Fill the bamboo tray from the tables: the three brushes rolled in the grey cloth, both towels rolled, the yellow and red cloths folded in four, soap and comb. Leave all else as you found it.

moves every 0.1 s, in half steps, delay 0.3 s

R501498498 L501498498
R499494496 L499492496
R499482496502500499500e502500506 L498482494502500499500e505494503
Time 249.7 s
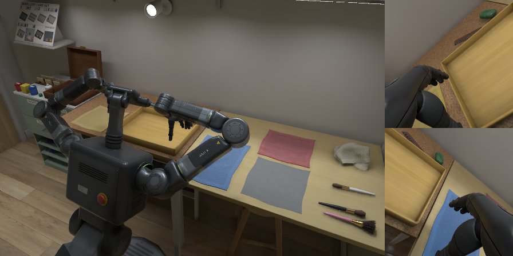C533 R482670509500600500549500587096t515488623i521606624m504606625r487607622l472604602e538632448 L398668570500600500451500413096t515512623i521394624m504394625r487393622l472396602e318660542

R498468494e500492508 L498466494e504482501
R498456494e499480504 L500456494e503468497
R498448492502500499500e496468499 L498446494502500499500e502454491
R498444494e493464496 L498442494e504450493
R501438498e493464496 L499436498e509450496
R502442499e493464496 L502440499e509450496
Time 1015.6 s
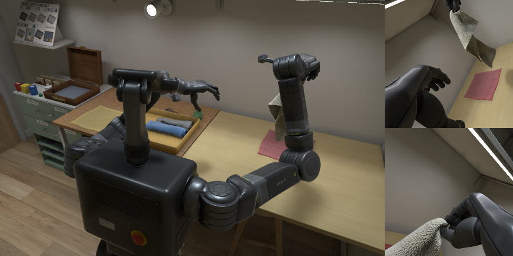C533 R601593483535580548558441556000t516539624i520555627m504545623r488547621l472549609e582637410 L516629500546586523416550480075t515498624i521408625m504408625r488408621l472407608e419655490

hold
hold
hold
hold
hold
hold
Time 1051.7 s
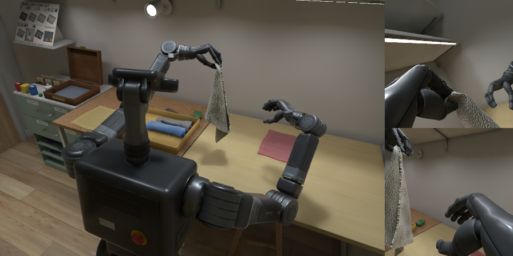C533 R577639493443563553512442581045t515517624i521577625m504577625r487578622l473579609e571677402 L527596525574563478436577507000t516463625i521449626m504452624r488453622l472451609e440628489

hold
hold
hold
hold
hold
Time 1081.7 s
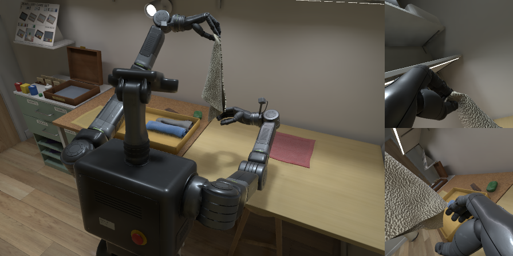C533 R533655512405525481479495598056t515511625i521583626m503580625r487584622l471583610e553665429 L523563513574563478436577507000t516463625i521449626m504452624r488453622l472451609e440606485

R505502486496494501500 L493502481500510500500
R497502482497492503500 L492502477500512500500
R495502483497492503500 L492500477500514500500
R495502483497492505500 L493502475500514500500
R495500483497492503500 L493502475500514500500
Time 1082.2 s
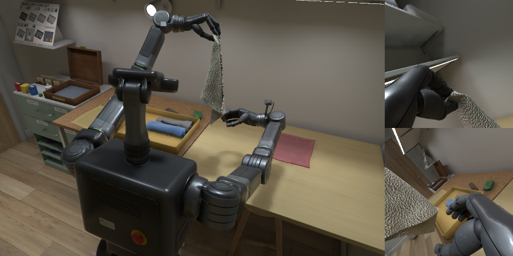C533 R539657512405524478477496597060t515509625i521584626m504584626r488585621l472586609e555659430 L523564512573563476437577509000t516463625i521449626m504452624r488453622l472451609e440607485

R495502483497492503500 L494504477500512500500
R497500482497492503500 L492502477500512500500
R497502482497492505500 L492502475500512500500
R497502482497492505500 L492502477500514500500
R495500483497492503500 L492504477500514500500
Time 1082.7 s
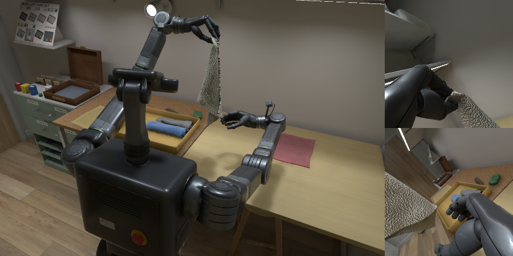C533 R538658507407520471469498595060t515509625i521584626m504584626r488585621l472586609e555659430 L521565506570563467438577516000t516463625i521449626m504452624r488453622l472451609e441608485

R495500483497492503500 L494504477500514500500
R495502483497492503500 L493504475500512500500
R495502483497492505500 L494502477500512500500
R495502483497490505500 L492502475500512500500
R496500485497492503500 L492502477500512500500
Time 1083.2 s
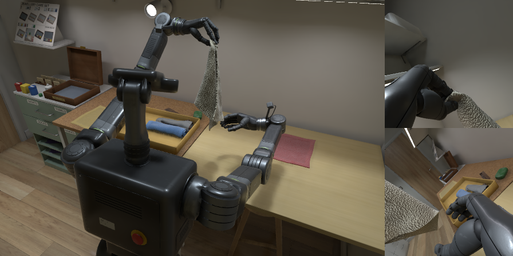C533 R538659504408516464463499593060t515509625i521584626m504584626r488585621l472586609e555659430 L520566500566564460440577523000t516463625i521449626m504452624r488453622l472451609e442609485

R496498486 L494502485500508500500
R498498492500498500500
hold
hold
hold
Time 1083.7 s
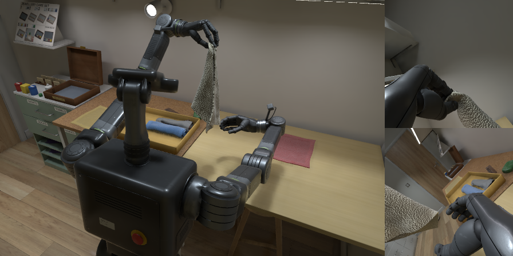C533 R537659500410513458458500591060t515509625i521584626m504584626r488585621l472586609e555659431 L518567496562564454442577528000t516463625i521449626m504452624r488453622l472451609e443610485

hold
hold
R497496495 L498498494
hold
L499498496
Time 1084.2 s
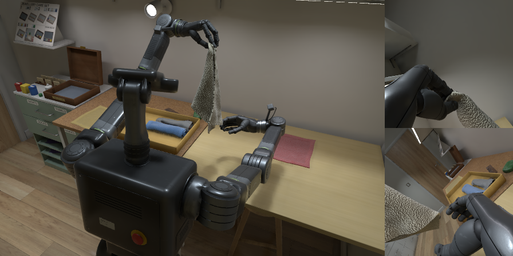C533 R537659500410513458458500591060t515509625i521584626m504584626r488585621l472586609e555658431 L518567496562564454442577528000t516463625i521449626m504452624r488453622l472451609e443610485

R497498497
hold
hold
hold
hold
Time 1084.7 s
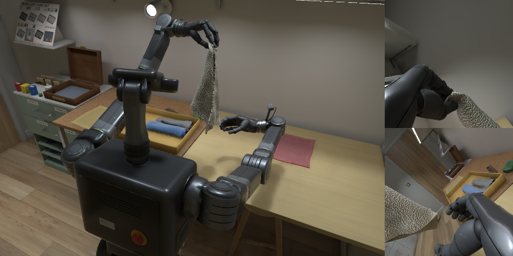C533 R537659500410513458458500591060t515509625i521584626m504584626r488585621l472586609e555659430 L519567496562564454442577528000t516463625i521449626m504452624r488453622l472451609e444610485

hold
hold
hold
hold
hold
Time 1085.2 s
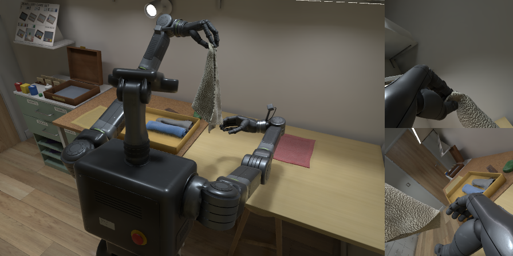C533 R537659500410513458458500591060t515509625i521584626m504584626r488585621l472586609e555659430 L519567496562564454442577528000t516463625i521449626m504452624r488453622l472451609e444610485

hold
hold
hold
hold
hold
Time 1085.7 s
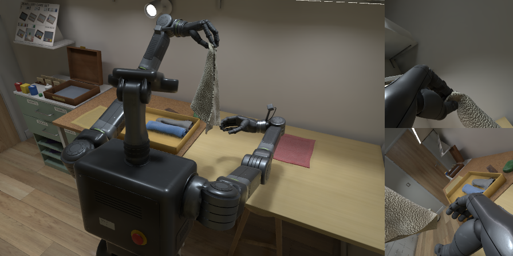C533 R537659500410513458458500591060t515509625i521584626m504584626r488585621l472586609e555659431 L519567496562564454442577528000t516463625i521449626m504452624r488453622l472451609e444610485

hold
hold
hold
hold
hold
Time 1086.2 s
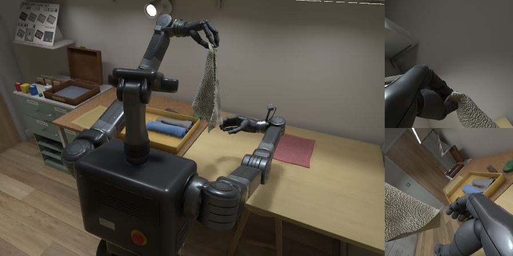C533 R537659500410513458458500591060t515509625i521584626m504584626r488585621l472586609e555659431 L519567496562564454442577528000t516463625i521449626m504452624r488453622l472451609e444610485

hold
hold
hold
hold
hold
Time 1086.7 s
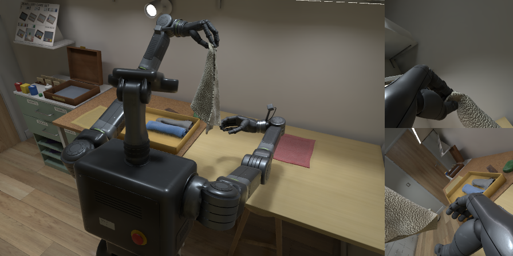C533 R537659500410513458458500591060t515509625i521584626m504584626r488585621l472586609e555659431 L519567496562564454442577528000t516463625i521449626m504452624r488453622l472451609e444610485

hold
hold
hold
hold
hold
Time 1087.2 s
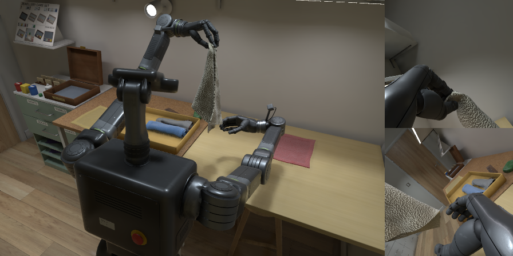C533 R537659500410513458458500591060t515509625i521584626m504584626r488585621l472586609e555659431 L519567496562564454442577528000t516463625i521449626m504452624r488453622l472451609e444610485

hold
hold
hold
hold
hold
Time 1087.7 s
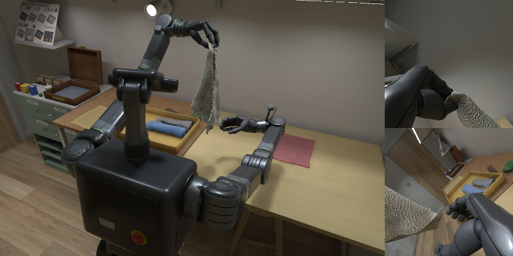C533 R537659500410513458458500591060t515509625i521584626m504584626r488585621l472586609e555659431 L519567496562564454442577528000t516463625i521449626m504452624r488453622l472451609e444610485

hold
hold
hold
hold
hold
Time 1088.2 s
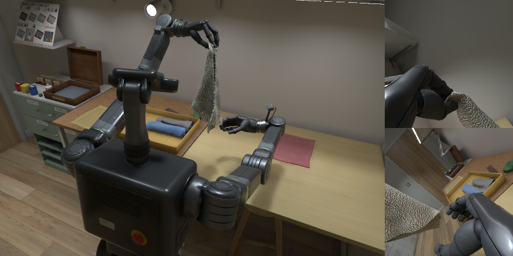C533 R537659500410513458458500591060t515509625i521584626m504584626r488585621l472586609e555659431 L519567496562564454442577528000t516463625i521449626m504452624r488453622l472451609e444610485

hold
hold
hold
hold
hold
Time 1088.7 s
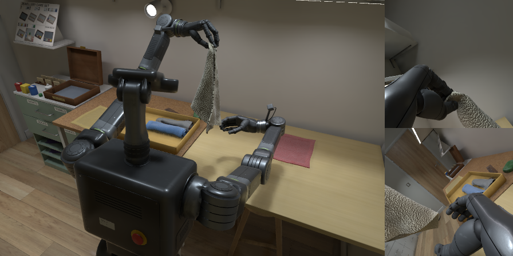C533 R537659500410513458458500591060t515509625i521584626m504584626r488585621l472586609e555659431 L519567496562564454442577528000t516463625i521449626m504452624r488453622l472451609e444610485

hold
hold
hold
hold
hold
